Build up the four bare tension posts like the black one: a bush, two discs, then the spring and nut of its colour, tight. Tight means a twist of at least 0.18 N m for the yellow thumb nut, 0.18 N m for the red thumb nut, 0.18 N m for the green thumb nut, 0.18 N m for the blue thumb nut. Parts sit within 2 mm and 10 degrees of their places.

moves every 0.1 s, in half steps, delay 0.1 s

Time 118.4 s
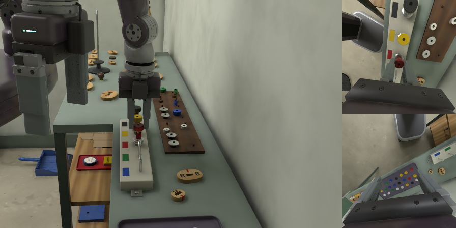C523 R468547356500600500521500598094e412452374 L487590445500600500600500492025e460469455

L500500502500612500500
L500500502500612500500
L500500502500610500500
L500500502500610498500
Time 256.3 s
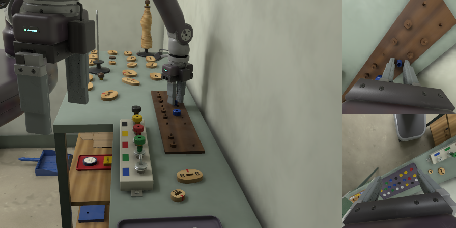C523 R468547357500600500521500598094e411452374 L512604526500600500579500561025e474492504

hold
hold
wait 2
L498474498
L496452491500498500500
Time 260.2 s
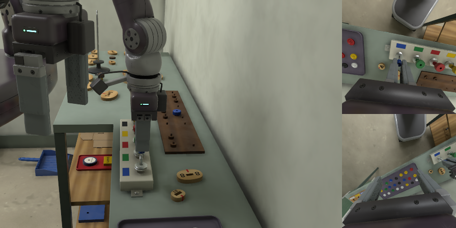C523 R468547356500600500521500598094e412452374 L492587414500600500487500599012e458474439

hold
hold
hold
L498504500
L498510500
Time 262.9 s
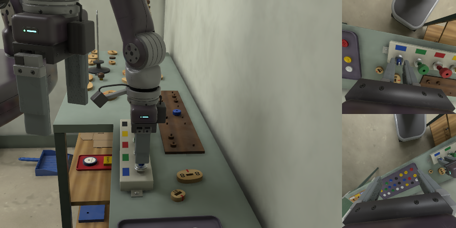C523 R468547356500600500521500598094e412452374 L492592414500600500487500599023e461479437

L514456567500530500515
L520474594500538502500
L524492603500540502500
L525504607500542500500
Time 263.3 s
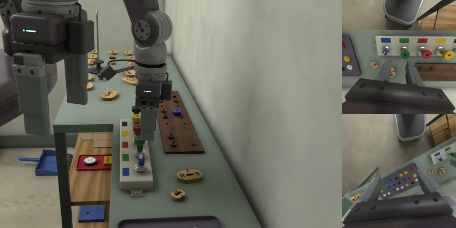C523 R468547356500600500521500598094e412452374 L495585428500600500508500600038e459472446

L523508610502542500500
L523510608502540500500
L523512610502540500500
L523514610502540500500
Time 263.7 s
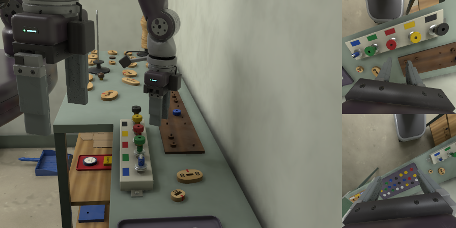C523 R468547356500600500521500598094e412452374 L501587454500600499540501592038e464472461

L525516607502540500500
L524516605502540500500
L525518607502540498500
L525520607502540498500
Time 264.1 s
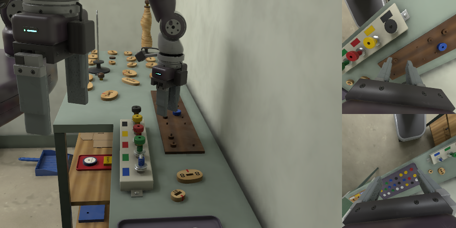C523 R468547356500600500521500598094e412452374 L506590473499600499562501579038e468474470

L522520606502540500500
L521520600502540500500
L520522594502540500500
L517520580502540498500
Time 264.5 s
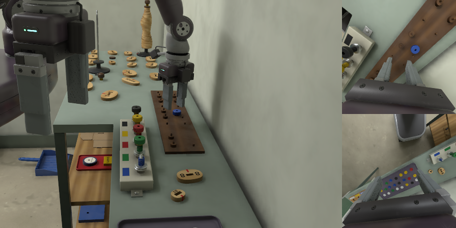C523 R468547357500600500521500598094e412452374 L511596497499600499584501555038e473481486

L513518563502538498500
L508520537502526498500
L504520518502510500500
hold
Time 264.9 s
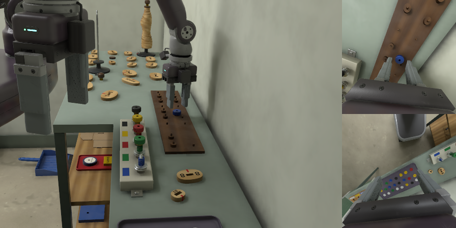C523 R468547357500600500521500598094e411452374 L513600506500600499592500539038e475486492

L498502500
hold
hold
hold
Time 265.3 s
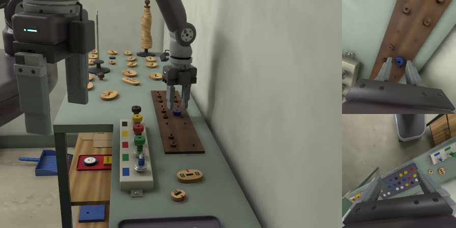C523 R468547357500600500521500598094e411452374 L513600506500600500592500539038e475486492

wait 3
L500498498
hold
L498498498
hold
hold
L498510498
L498522498
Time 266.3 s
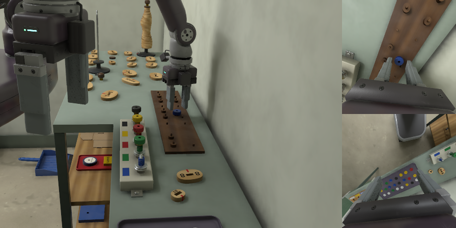C523 R468547357500600500521500598094e411452374 L513601506500600500592500539038e476487492

L498524500
L498516500
hold
hold
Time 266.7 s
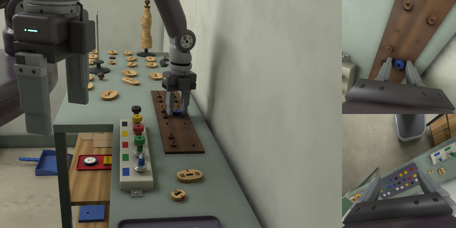C523 R468547357500600500521500598094e411452374 L513605506500600500592500539038e477490492

L498498498500500500483
hold
L500498500
hold
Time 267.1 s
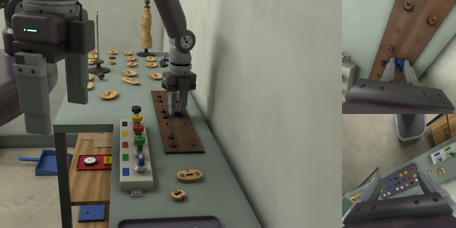C523 R468547357500600500521500598094e411452374 L513605506500600500592500539025e477490492

hold
L498498498500500500495
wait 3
L498476500
L496454493500498498500
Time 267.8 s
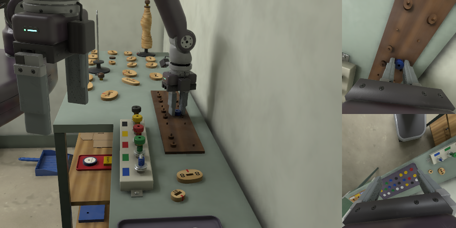C523 R468547357500600500521500598094e411452374 L513604506500600500592500539025e476489492

L490444463500484498500
L481450428500468500500
L476460405500462502500
L474470397500460502500
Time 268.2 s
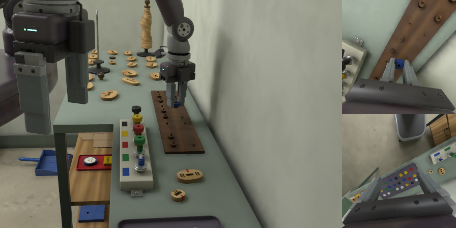C523 R468547357499600500521500598094e412452374 L510594493501600501583499555025e471479483

L472476396498460500500
L472480396498460500500
L472482396498460500500
L472484396498460500500
